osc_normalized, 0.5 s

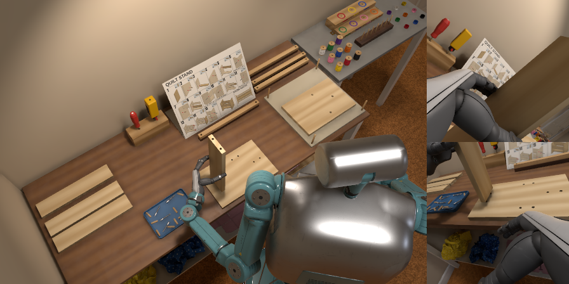R 158 193 873, -67 46 -58, 69 67 -27, 96, tips 15 -12 123, 21 104 125, 4 107 125. L 238 420 1022, 71 -70 3, -70 -71 2, 84, tips 16 2 125, 22 -97 126, 5 -98 125. Base. Camera -446 277 2397, 50 11 -86, 18 -98 -2

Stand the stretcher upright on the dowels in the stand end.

[0.000, 0.000, 0.000, 0.000, 0.000, 0.000, -0.99, 0.000, 0.000, 0.000, 0.000, 0.000, 0.000, 0.000, 0.000, 0.000, -0.002, 0.001, 0.005, 0.005, -0.002, -0.002, -0.91, -0.013, 0.282, 0.016, 0.008, -0.197, -0.003, -0.003, -0.114, 0.001, 0.000, 0.000, 0.000]
